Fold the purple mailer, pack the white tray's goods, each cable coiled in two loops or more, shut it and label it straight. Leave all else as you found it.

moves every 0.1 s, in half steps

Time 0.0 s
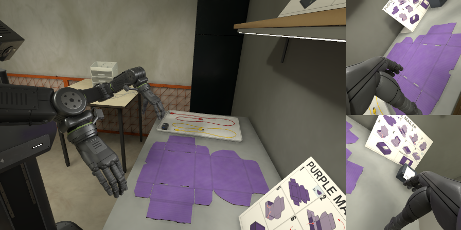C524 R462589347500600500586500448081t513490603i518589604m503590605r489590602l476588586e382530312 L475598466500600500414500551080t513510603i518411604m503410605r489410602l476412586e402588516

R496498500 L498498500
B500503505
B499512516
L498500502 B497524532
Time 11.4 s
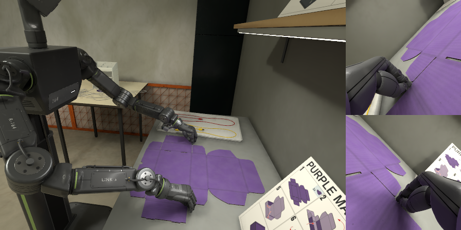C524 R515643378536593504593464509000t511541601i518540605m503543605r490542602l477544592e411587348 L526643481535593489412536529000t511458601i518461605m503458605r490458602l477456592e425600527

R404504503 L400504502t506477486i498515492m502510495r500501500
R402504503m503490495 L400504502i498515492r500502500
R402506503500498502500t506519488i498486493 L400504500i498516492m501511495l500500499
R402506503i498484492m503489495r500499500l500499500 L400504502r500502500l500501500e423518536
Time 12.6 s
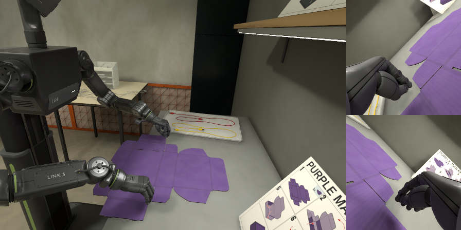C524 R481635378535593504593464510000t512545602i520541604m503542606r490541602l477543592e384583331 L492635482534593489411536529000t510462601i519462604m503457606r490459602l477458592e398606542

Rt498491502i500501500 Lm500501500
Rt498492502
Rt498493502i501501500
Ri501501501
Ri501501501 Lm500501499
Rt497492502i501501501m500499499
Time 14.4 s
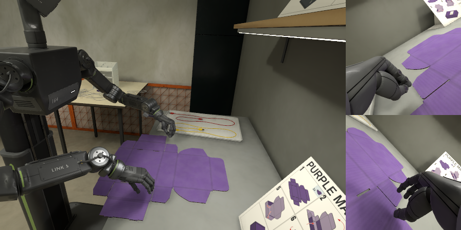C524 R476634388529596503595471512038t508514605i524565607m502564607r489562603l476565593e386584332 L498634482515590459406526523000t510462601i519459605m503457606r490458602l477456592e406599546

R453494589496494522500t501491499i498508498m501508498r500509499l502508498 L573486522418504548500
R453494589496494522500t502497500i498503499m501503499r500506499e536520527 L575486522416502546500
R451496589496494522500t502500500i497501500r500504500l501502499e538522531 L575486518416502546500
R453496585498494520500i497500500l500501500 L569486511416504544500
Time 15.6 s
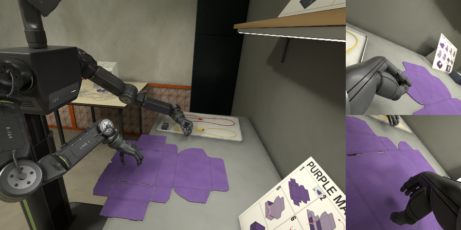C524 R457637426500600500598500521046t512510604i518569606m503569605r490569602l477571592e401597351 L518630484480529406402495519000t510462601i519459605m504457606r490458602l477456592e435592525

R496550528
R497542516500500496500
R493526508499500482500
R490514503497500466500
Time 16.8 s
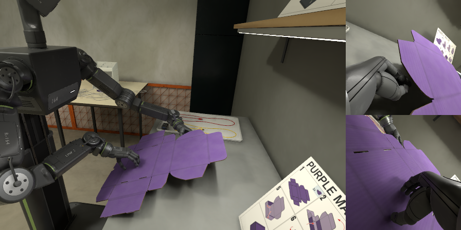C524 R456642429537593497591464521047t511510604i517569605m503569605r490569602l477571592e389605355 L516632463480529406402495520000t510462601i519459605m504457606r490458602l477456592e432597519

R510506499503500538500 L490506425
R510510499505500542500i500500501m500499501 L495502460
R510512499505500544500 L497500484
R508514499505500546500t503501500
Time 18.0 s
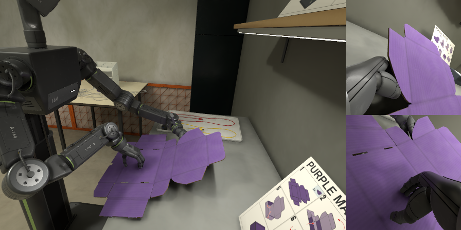C524 R458641429496600501598503521043t513510605i517566605m504566604r490569602l477571592e403599355 L514633456480529406402496519000t509458601i517465603m503455607r489460603l477458592e431599515

R494518498t500504500i501498501m500498502r500496500l500496500 Lt508477487
R494500498500500506500t500505499i500496500m500496501r500495500l500495500
R494486498500500502500t500505500i500495500r500495500l500495500
R496482496505498488500t500504500i500495500m500496501r500495500l500495500 Li499510494m503512493r500496500l500496500
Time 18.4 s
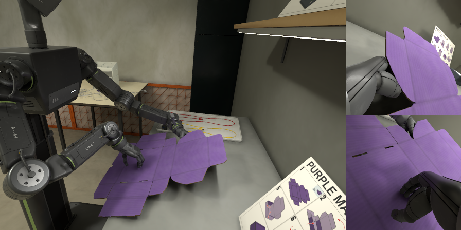C524 R458640429496600501598504521035t513515604i517562605m504562605r490564602l477565592e403599355 L515633456480529406402495519000t510456600i517466602m501456607r490462602l477460592e431599515

R499480492508496473500t500504500i500495500m500496501r500495500l500495500 Lt506480488i499509495
R501482492511496457500t500504500i500495500m500495500r500495500l500495500 Lt506479487i499510494r500497500
R503488492514494447500t500504500i500495500m500495500r500495500l500495500 Lm501514492l500499500
R505494492514494443500t500504500i500495500m500495500r500495500l500495500
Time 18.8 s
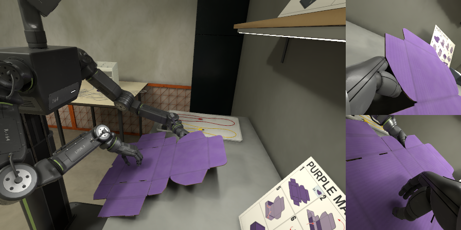C524 R459638428519598507595480523024t513520605i517556605m504557605r490558602l477559592e396599351 L515633456480529406402495519000t510456600i517466602m504453608r490458602l477456592e431599516

R505498490515494441500t500504500i500495500m500495500r500494500l500495500e434510477
R505498490515494441500t500505500i500495500m500495500r500494500l500495500 Lt507480488i499510495
R505500492515494439500t500505500i500495500m500495500r500494500l500495500 Lt504487493i500505498m500512493
R505500492515492439500t500505500i500495500m500495500r500494500l500495500 Lt503495498i501501499m500510495
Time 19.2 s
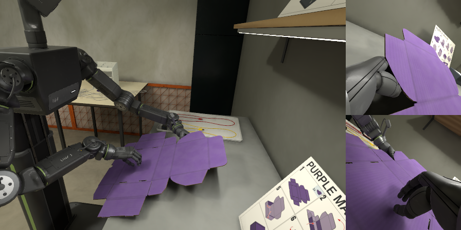C524 R462637426549586516583449522013t513525605i517550605m504551606r490550602l477553592e386601348 L515633456480529406402495519000t508455600i515464603m503453608r490458602l477456592e431599516

R505504492514492443500t500505500i500495500m500494500r500494500l500495500 Lt503504503i502498501m500507497
R504510494512494451500t500505500i500494500m500494500r500494500l500495500 Lt503506504i503496501
R506520494509494463500t500505500i500494500m500494500r500495500l500495500 Lt502505502
R510530499504496476500t500505500l500495500 Lt501506502i501497500m500504497
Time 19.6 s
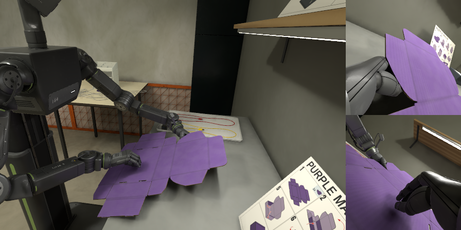C524 R464638426568569523566428521000t513531605i517544606m504544606r490544603l476546592e376606351 L515633456480529406402495519000t509459602i518462604m503455607r490458602l477456592e431599516

R512538499t500505500e503512518 L492492501502504498500m500503498
R510542499t500505499 L474474504509516491500t502503501m500503498
R510542499t500507497i499493497m500496498 L453456506515530481500
R510536499t501513494i499484494m500493497r500498500l500499500 L441454506523544468500t502502501i501497500m500504498
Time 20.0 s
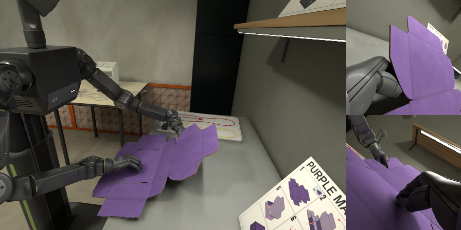C524 R465643425571566524563425521000t514541602i518546607m503544606r490543603l476544592e376607353 L510629456474535410404500528000t509460602i519462604m503455607r490458602l477456592e430599519

Rt500506497i499487495m500494497r500495500l500496500 L438458503527552456500t504488495i498509496m501511496r500504500l500504500
Rt500499500i498491497m500495498 L436464501530558446500t506477487i498514492m502514494e503480544
Rl501497500 L432472499533558440500t507475484i499516491m502515493
Rr500497499 L424482496533556434500
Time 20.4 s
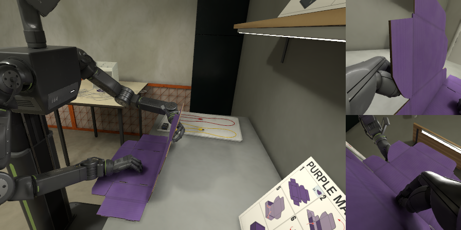C524 R466643426571566523563425522000t512542601i518544606m503543605r489540603l477540592e376608354 L500624457463559428420520557000t509457601i516467602m501455608r490462602l477460592e430596526

L418498494533550430500t508476485
L414514493534546428500i499511493
L416528492532538428500m502517490
L427538490529530432500t508478487
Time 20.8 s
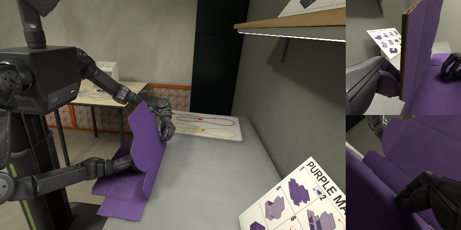C524 R466643426571566523562425522000t512542601i518544606m503543605r489540603l477540592e376608354 L487626457477583449448534578000t509455600i517468601m502454609r490462602l477460592e424597534

L436546491527522438500t507481489i499509495m502516491
L448548492522516448500t506486493i499506497m503514492
L466538493515510463500t505491496i499505498m503512494
L500512498503506492500t504497500i500503498m503508496
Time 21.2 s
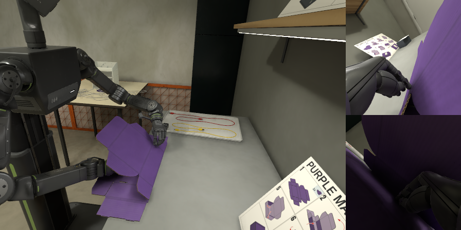C524 R466643426571566523562425522000t511542601i518544606m503543605r489540603l477540592e376608354 L480632457497591460464537586000t511454600i518465603m502458607r490462602l477460592e417599539

L534490503491506515500t502505503i501499499m502505497
L562486505482510527500t501506504i500499499
L580490506476514526500t500506503i500499499m501505497
L586500505475518518500
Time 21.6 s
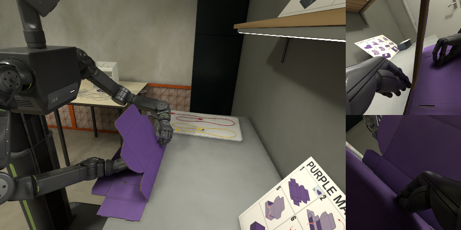C524 R466643426571566523562425522000t512542601i518544606m503543605r489540603l477540592e376608354 L489631458484586452465540585000t512455603i519463602m503457607r490462602l477460592e423598533

L578508504475518508500t499505501i501500500
L554508500t499505501i501501500m501506497
L528506498490506501500t498507502i501496502m500502498r500496500l500496500
hold
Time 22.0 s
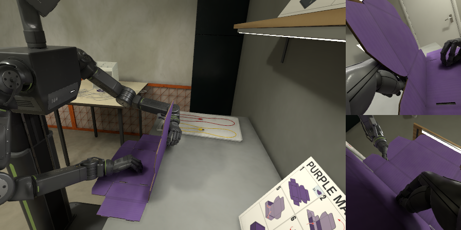C524 R466643426571566523562425522000t512542601i518544606m503543605r489540603l477540592e376608354 L497632458478581446469547583000t512456602i520463603m503457607r490460602l477458592e433596522

Li501496502
Lt498506502
L502500498
Lt497506502i502497501
hold
hold
hold
Lm501503498
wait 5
Lt496506501
hold
Li502498501
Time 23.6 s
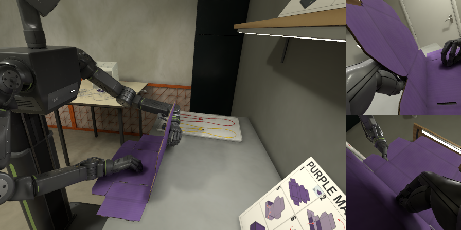C524 R466643426571566523562425522000t512542601i518544606m503543605r489540603l477540592e376608354 L497632458478581446469547583000t512456602i521461603m503457606r490458602l477456592e433595521

Lt496505501
L501502510504498498500
L505510542514486495500
L506516575525476494500
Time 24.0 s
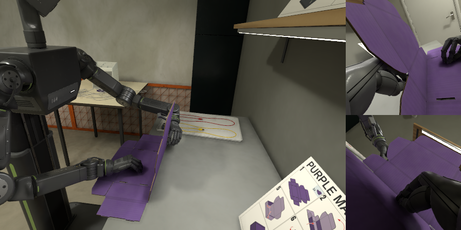C524 R466643426571566523562425522000t512542601i518544606m503543605r489540603l477540592e376608354 L497633461481583448467544583000t512456601i522460604m503457606r490458602l477456592e432595523

L501520592531470492500
L488516585529470494500t497502501i499501500e447492590
L460508555518472495500t499490496i497507498m501506497
L434504521510468499500t502480488i496512494m501510494
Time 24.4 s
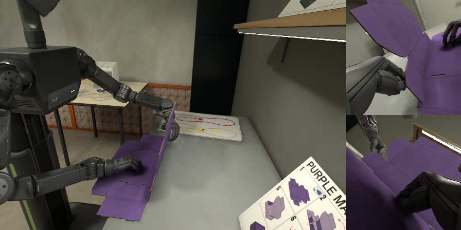C524 R466643426571566523562425522000t512542601i518544606m503543605r489540603l477540592e376608354 L495635474492590458454534582000t512454601i521461604m503457606r490458602l477456592e424595537

L419502488506456500500
L415504463502440500500t502489493i498508496m502507496
L422506440498430500500t505485491i502510495m503508495e406528529
L436504423494424498500t506482488i501512494m503510495e394572468
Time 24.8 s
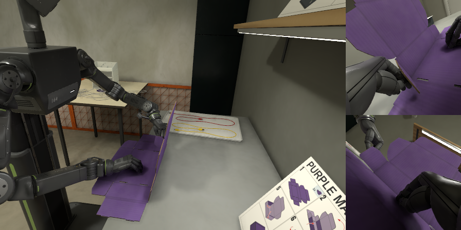C524 R466643426571566523562425522000t511542601i518544606m503543605r489540603l477540592e376608354 L482637469504592461430531565000t512451599i517463603m503457605r490458602l477456592e410596547

L456502416492420493500t503483489i499510494e379612401
L478504422491416489500t502491496i501507496m500508497e366624341
L495506433489414483500t501496498i502503498m499505497
L508510444490416479500t504483490i501507496m500508495e368582285
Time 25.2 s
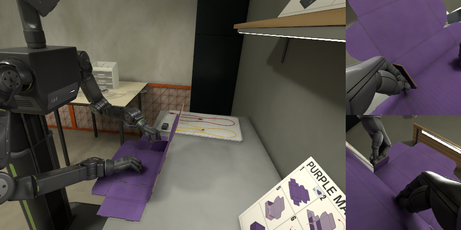C524 R466643426571566523562425522000t511542601i518544606m503543605r489540603l477540592e376608354 L479637457527588462412539528000t511452600i517465602m503458606r490458602l477456592e390614528

L520514451494426479500t505480487i501509495m501509494e401548298
L532516452497438484500i499510495e441522321
L542516451499450488500t505484489e476504344
L544516455500460494500t506486491i500509496e496496369
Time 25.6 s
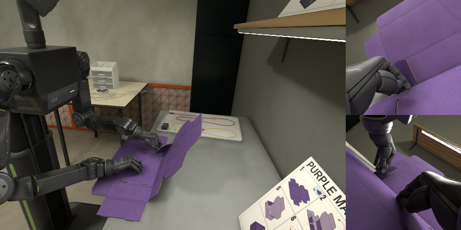C524 R466643426571566523562425522000t511542601i518544606m503543605r489540603l477540592e376608355 L484639450547584472412548497000t510449598i516465602m501458605r490458602l477456592e378620500

L533512466t506487492m503508496
L511506487500492500500t506488493i500509496
L480498521502514502500
L460492547501534508500t504487491i499511494m500509495
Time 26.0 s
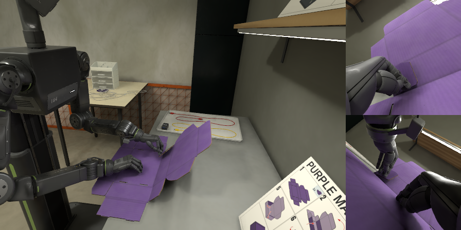C524 R466643426571566523562425522000t512542601i518544606m503543605r489540603l477540592e376608355 L485639449548584474413548494000t512449599i517463604m504458605r490458602l477456592e378620493

L457490565505552514500t502494498i500507496m500506497
L469490570506566521500t502501502i501503497m500504498
Rt502499501 L486492573508576525500t501507505i500498499m501501499
L502492574510580525500t499512506i499495501m500500499
